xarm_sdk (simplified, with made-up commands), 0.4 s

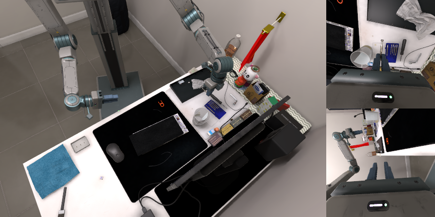R 432 11 885, -9 96 -28, 0 -28 -96, 20. L 523 514 918, 8 -4 -100, -40 91 -7, 4. Camera 952 102 1720, -43 16 -89, 23 97 6
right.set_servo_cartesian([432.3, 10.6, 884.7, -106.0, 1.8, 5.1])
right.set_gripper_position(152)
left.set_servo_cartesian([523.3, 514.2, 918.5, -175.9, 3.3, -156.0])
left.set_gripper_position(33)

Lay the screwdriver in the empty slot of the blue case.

right.set_servo_cartesian([432.2, 10.4, 884.8, -106.0, 1.7, 5.2])
left.set_servo_cartesian([537.7, 567.6, 921.6, -180.0, 5.1, -151.5])
left.set_gripper_position(31)
